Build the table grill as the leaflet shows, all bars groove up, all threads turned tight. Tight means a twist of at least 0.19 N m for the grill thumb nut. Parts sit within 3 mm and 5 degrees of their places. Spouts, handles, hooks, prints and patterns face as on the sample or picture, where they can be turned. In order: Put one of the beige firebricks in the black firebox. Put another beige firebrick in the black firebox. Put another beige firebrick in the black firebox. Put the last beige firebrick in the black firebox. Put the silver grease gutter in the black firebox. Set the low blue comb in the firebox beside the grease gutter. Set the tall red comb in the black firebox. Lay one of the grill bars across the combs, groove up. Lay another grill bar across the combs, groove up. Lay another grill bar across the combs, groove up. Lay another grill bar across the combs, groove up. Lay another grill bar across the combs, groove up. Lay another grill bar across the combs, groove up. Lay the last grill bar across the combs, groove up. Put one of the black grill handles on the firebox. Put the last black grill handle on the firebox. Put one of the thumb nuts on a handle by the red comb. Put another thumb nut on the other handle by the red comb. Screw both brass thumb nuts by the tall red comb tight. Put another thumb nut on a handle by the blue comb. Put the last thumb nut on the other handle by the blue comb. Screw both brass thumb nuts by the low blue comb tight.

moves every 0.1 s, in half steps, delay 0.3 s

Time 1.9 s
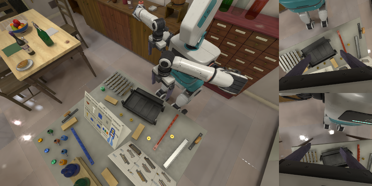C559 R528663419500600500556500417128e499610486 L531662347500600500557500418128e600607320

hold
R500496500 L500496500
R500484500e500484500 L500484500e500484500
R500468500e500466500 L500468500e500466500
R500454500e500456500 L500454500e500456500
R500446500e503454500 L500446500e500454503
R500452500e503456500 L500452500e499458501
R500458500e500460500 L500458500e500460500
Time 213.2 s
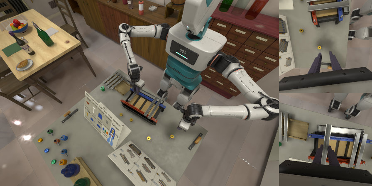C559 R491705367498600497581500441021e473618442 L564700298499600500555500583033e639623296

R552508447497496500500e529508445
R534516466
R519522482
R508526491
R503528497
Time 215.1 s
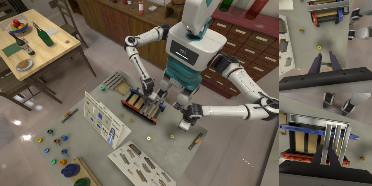C559 R510716348497600495584500445031e484625417 L564700298499600500555500584033e639624296

R500472500
R491458510
R474452525500502500500e485464535
R457464544
R440484562503504500500
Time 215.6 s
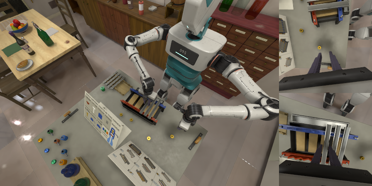C559 R510713348497600495584500445027e483624417 L564700298499600500555500584033e639624296

R429498571504504498500
R427500574501504499500
R427500574501504499500e474498582
R427500574503504500500e481496580
R428500572503504500500e485502579
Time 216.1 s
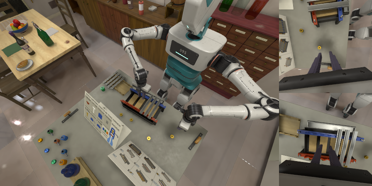C559 R497706361497600496582500443027e476619433 L564700298499600500555500583033e639624296

R428502572503504500500e489506577
R428506572503504500500e493508572
R428512572503506500500e497510568
R429522571e500514562
R433534567501504499500
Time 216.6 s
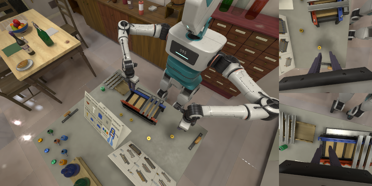C559 R477706381498600497580499440027e471620455 L564700298499600500555500584033e639624296

R436546566503504500500
R436550564503504500500
R439552561503504500500
R439554561e504518528
R439554561500504500500
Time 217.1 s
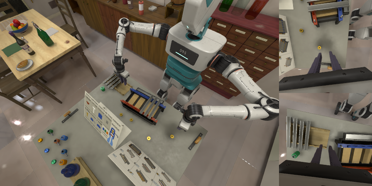C559 R458713400499600498577500437027e471625472 L564700298499600500555500584033e639624296

R442552558500504500500
R457548544
R476542524501502501500
R491530510
hold
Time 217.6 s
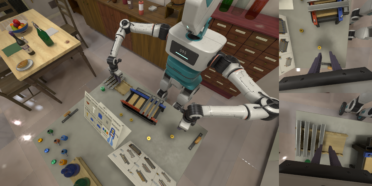C559 R442728416500600499575500434027e471631479 L564700298499600500555500584033e639624296

hold
hold
hold
hold
hold
